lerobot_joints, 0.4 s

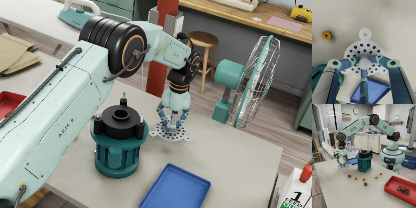R joints 31 49 64 5 60 86, 531 -332 75, 1 -1 -100, -50 -87 0, 29, tips 0 -21 146, 21 12 146, -20 12 146. Torso joints 248. Base. Camera -286 -227 733, 82 -4 -58, 4 -99 13
{"j1.pos": 31.1, "j2.pos": 48.7, "j3.pos": 63.5, "j4.pos": 5.3, "j5.pos": 59.6, "j6.pos": 86.3, "grip.pos": 20, "thumb_x.pos": 0.0, "thumb_y.pos": -20.6, "thumb_z.pos": 146.0, "index_x.pos": 20.6, "index_y.pos": 11.9, "index_z.pos": 146.0, "middle_x.pos": -20.0, "middle_y.pos": 11.6, "middle_z.pos": 146.0, "t1.pos": 248.4, "forward.pos": 0.0, "left.pos": 0.0, "turn_left.pos": 0.0}

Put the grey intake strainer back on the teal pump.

{"j1.pos": 31.8, "j2.pos": 42.3, "j3.pos": 59.2, "j4.pos": 5.0, "j5.pos": 70.5, "j6.pos": 86.6, "grip.pos": 10, "thumb_x.pos": 0.0, "thumb_y.pos": -10.5, "thumb_z.pos": 142.0, "index_x.pos": 9.6, "index_y.pos": 4.9, "index_z.pos": 141.0, "middle_x.pos": -6.9, "middle_y.pos": 4.6, "middle_z.pos": 140.0, "t1.pos": 248.5, "forward.pos": 0.0, "left.pos": 0.2, "turn_left.pos": 0.0}
